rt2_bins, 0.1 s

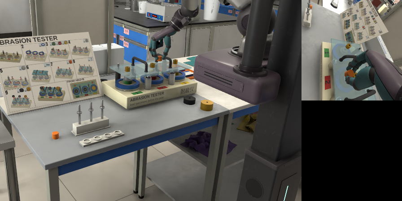R 539 -15 198, 0 0 -100, 57 82 0, 13, tips 15 32 124, 24 59 126, 6 60 125, -11 42 56, -22 41 51. Base. Camera -577 876 584, 73 -56 -39, -59 -81 6

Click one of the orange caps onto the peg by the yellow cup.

0 141 115 132 128 128 118 255 128 128 128 128 128 128 128 128 128 128 128 128 128 128 128 128 128 128
